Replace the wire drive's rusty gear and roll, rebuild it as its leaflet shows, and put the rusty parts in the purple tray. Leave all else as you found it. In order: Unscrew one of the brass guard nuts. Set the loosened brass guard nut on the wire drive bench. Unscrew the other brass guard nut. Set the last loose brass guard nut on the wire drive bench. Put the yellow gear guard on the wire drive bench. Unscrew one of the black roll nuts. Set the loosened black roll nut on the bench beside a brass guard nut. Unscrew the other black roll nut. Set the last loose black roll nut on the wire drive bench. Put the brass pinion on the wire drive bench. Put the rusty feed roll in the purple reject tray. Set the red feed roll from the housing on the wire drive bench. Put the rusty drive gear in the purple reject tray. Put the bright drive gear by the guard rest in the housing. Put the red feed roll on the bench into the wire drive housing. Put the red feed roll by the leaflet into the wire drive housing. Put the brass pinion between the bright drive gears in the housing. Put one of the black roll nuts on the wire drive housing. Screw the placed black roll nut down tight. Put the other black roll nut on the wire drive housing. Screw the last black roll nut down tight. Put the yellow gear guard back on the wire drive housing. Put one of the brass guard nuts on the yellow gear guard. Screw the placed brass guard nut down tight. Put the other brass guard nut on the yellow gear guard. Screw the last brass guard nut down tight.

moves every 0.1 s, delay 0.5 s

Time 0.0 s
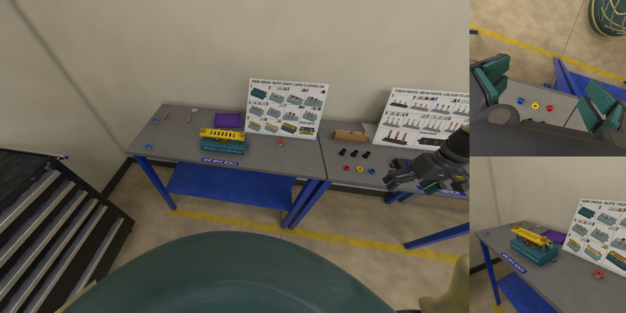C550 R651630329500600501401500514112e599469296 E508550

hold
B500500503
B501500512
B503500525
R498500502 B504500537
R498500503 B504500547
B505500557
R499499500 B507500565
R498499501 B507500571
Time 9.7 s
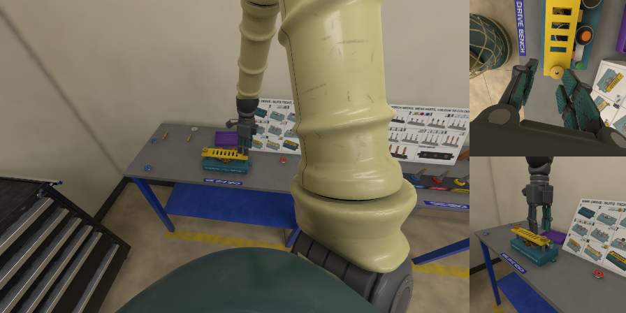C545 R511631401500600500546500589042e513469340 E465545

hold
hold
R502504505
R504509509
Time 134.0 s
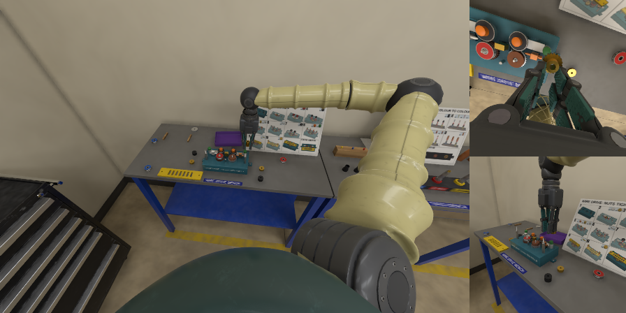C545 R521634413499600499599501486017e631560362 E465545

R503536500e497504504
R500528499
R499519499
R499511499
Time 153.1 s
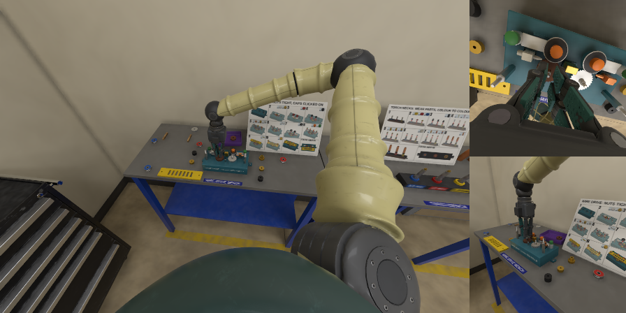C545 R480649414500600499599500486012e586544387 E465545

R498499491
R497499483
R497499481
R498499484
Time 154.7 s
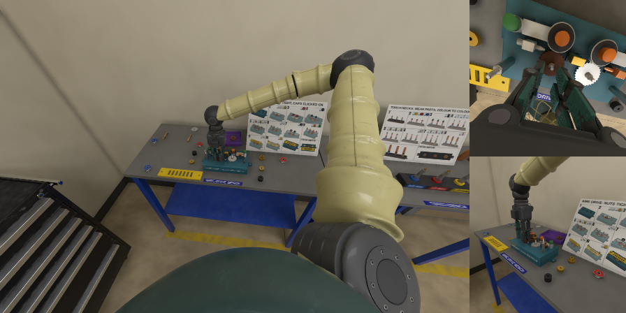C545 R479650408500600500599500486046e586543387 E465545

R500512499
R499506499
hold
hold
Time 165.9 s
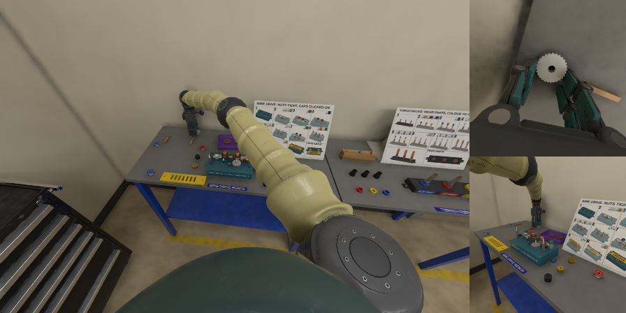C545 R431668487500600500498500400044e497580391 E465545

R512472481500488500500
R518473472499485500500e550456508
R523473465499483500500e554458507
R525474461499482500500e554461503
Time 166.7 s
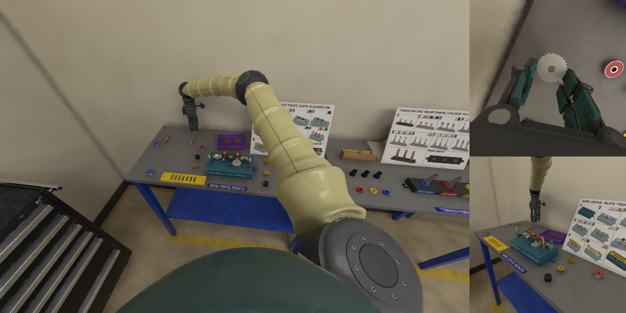C545 R439651475500600501521501402044e520555395 E465545

R527484458499481500500
R526484457499482500500
R526486457499481499500e542489491
R527488457499481499500e541494491
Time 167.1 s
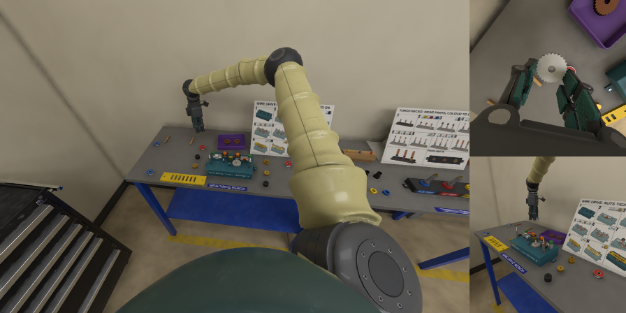C545 R449642457500600501547501412044e542541394 E465545

R527491457498481499500e541495490
R528492457499482499500e538498490
R527496456499481499500
R527499456499481500500
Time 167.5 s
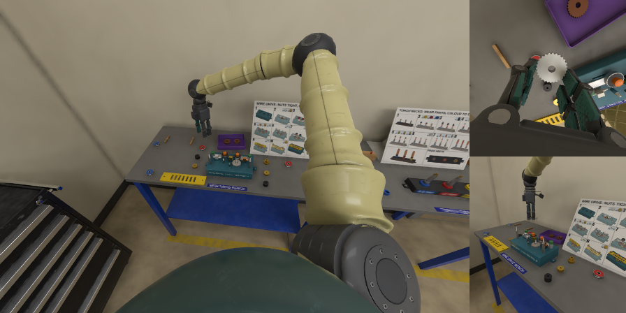C545 R461635439499600501570501429044e561533390 E465545

R526505458499482500500e533506490
R525513461499482499500e529512493
R519520470499484499500
R512524480499487499500
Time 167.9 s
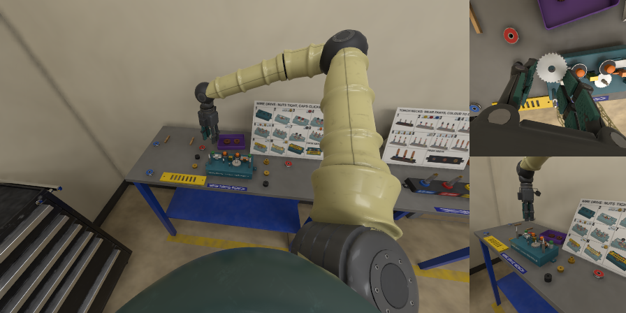C545 R472633420500600501587501451044e579532385 E465545

R506522489500490500500
R502517494500493500500
R501508498
hold
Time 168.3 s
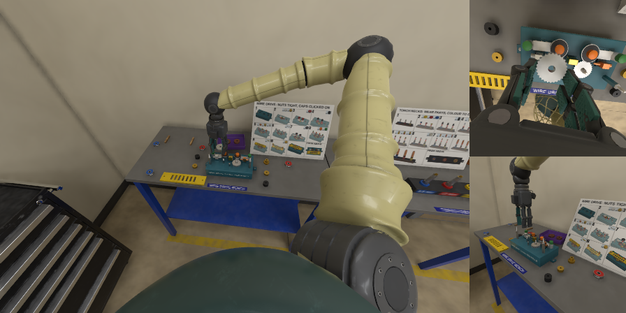C545 R482638403500600500597500476044e591535382 E465545

hold
hold
R500505499
R500510499500499500500
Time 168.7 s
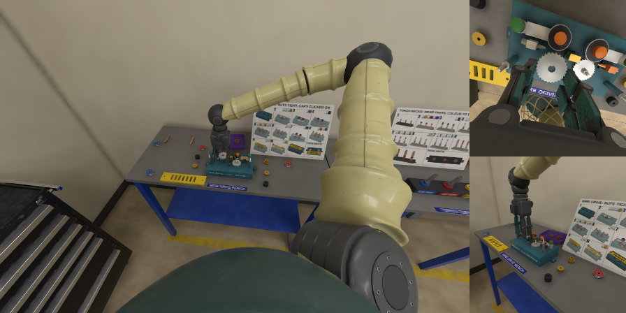C545 R484645400500600500599500486044e592538383 E465545

R500512499
R499510499
R499509499e499505502
R500509500e499506502
R500510500e499506502
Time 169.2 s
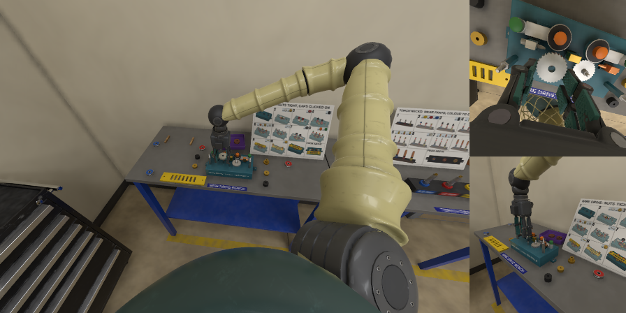C545 R484647400500600500599500486044e591539383 E465545

R499510500
R499508499
R499506499
R499504500
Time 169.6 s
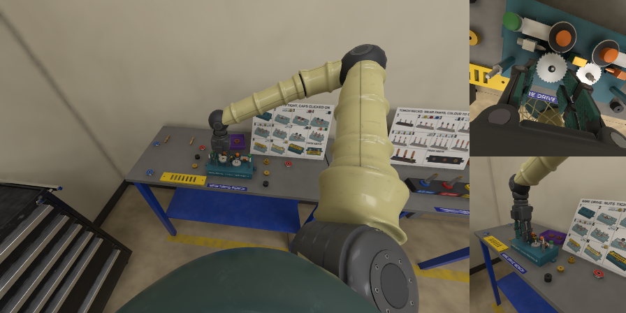C545 R484651400500600500599500487044e590540384 E465545

hold
hold
R499501500500500500515
R499501500500500500505
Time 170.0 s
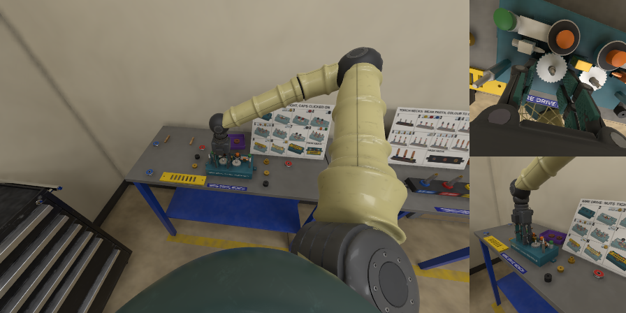C545 R484655400500600500599500487044e588541385 E465545

hold
R500500499
hold
hold
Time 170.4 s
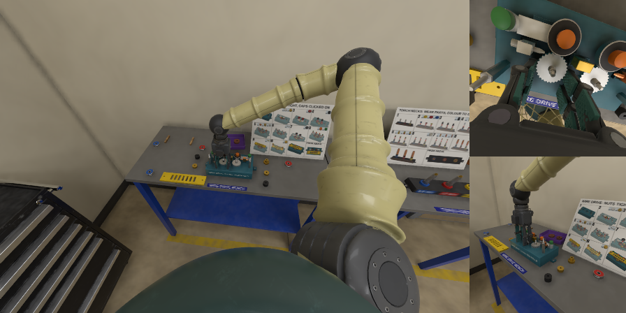C545 R484656400500600500599500487045e588541385 E465545

R500495500
R500485500
R500476499
R499471499e510491494
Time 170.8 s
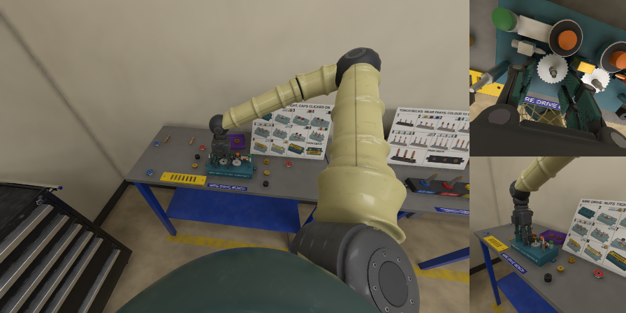C545 R484656400500600500599500487049e588542385 E465545

R497468503e507492495
R493466508e502489496
R487470514
R479477522
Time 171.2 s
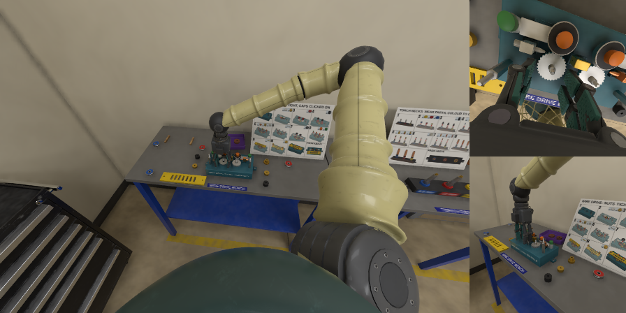C545 R484651400500600500599500487049e590539384 E465545

R473488530
R469499535e465498512
R468507537501500500504e462505514
R468514536
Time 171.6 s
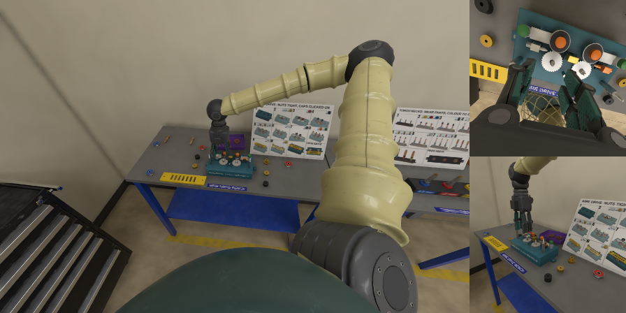C545 R481637404500600500599500487049e590535382 E465545

R470518534
R471522533
R472527532e464518511
R475531529e466523511
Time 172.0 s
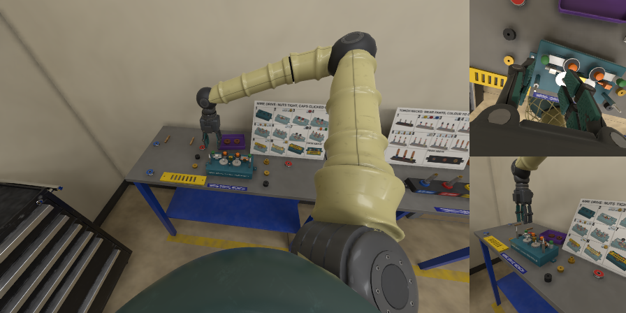C545 R469635418501600499599499487053e576533387 E465545

R480532524501501501500
R485530517
R491525510
R496519504
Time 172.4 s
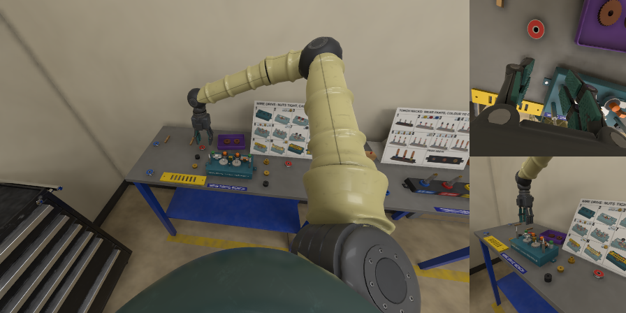C545 R456644433501600499599499487053e558539393 E465545

R499512501
R500505500
hold
R500499499500500500500
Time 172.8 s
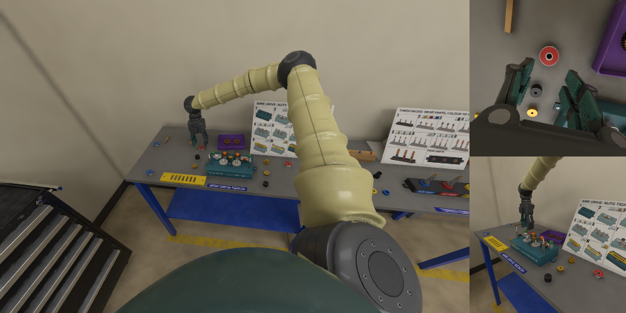C545 R450657441501600499599499486053e547547396 E465545

hold
R500502500
R500507500
R500512500e499510502
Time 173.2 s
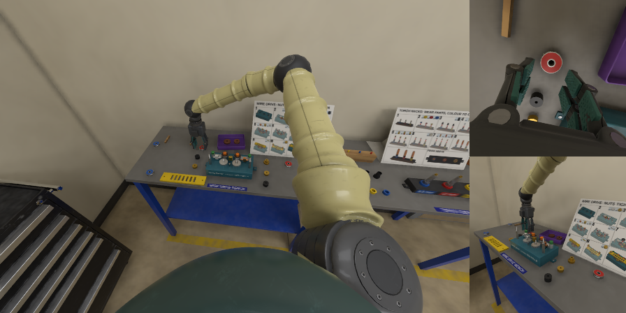C545 R449660442500600500599500486053e546548396 E465545

R500513500
R500512500
R500510499
R500507499500500500476
hold
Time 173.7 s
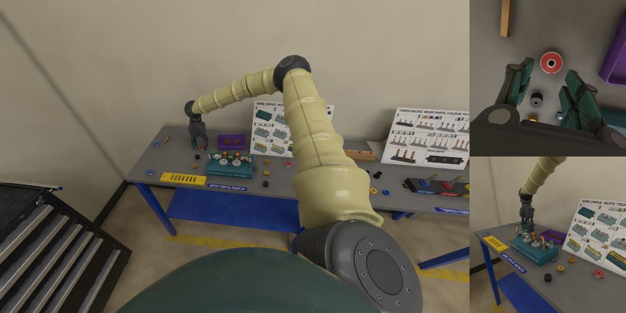C545 R450662442500600500599500486053e545550396 E465545

hold
hold
hold
hold
